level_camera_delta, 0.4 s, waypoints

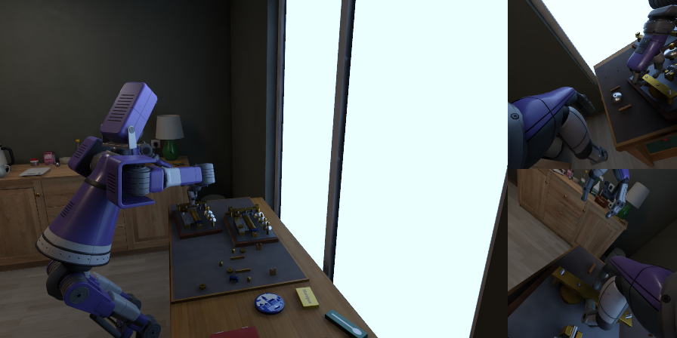R -354 679 1689, -2 100 -3, -37 2 93, 13, tips 18 27 107, 18 65 109, 6 45 63, -10 43 56. L -524 575 1826, 0 100 0, -90 0 -44, 70, tips 15 -4 124, 24 -89 125, 7 -89 125, -10 -40 66. Base. Camera 748, 0 27 96, 100 0 0

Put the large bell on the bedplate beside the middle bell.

R510476487500500500493t500504499i500496499m500498511r500497510 L574542497501467499501t500500500i500500500m500500500r500500499
